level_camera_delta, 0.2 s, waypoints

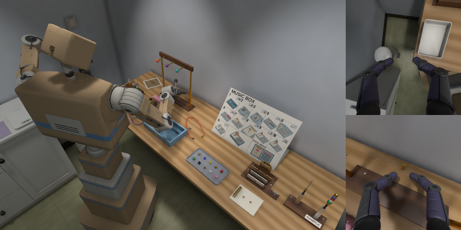R 23 1008 1314, 36 59 72, 91 -7 -40, 27, tips 0 -22 146, 0 21 147. L -631 917 1378, 8 95 31, 83 10 -54, 44, tips 0 30 146, 0 -30 146. Base. Camera 1069, -3 69 73, 100 4 0

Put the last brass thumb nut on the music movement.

R504503508504507505499t500500500 L500500500500500500499t500500500i500500500 B500500500
